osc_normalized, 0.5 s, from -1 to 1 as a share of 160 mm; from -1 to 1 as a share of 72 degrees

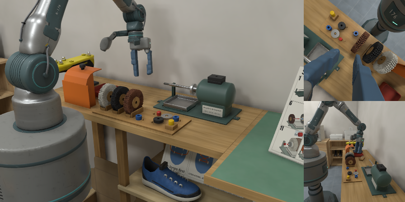R 503 -12 160, -18 -19 -97, -48 87 -9, 41. Base. Camera -480 -954 569, 70 62 -37, 65 -76 -3

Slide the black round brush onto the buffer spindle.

[-0.349, 0.307, -0.027, 0.099, -0.147, -0.263, 0.08, 0.000, 0.000, 0.000]
